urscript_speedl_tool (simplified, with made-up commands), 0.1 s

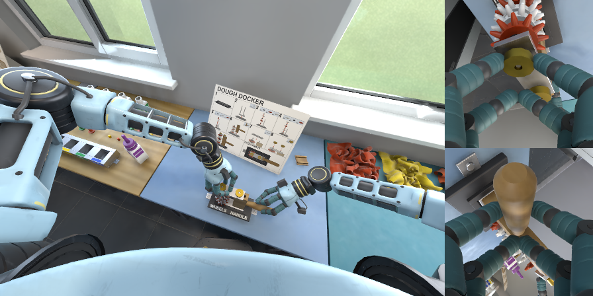R 148 604 154, -79 57 -22, -26 -64 -72, 20, tips 18 -20 131, 19 17 131, -19 6 130, -19 -5 131. L 8 521 188, 25 94 -24, 69 0 72, 22, tips 19 19 130, 19 -19 131, -19 -8 127, -19 7 127. Base. Camera 704, 0 83 56, 100 0 0

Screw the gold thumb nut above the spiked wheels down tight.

right: speedl(in_tool([0.000, 0.000, 0.000, 0.00, 0.00, 0.00]), a=5)
right: rq_move(244)
right: set_thumb([0.000, 0.000, 0.000])
right: set_index([0.000, 0.000, -0.009])
right: set_middle([0.000, 0.000, 0.000])
right: set_ring([0.000, 0.000, 0.000])
left: speedl(in_tool([-0.001, -0.032, -0.001, 0.73, 0.05, 2.04]), a=5)
left: rq_move(239)
left: set_thumb([0.000, 0.000, 0.000])
left: set_index([0.000, 0.000, 0.000])
left: set_middle([0.000, 0.000, 0.000])
left: set_ring([0.000, 0.000, 0.000])
set_base([0.000, 0.000, 0.00])
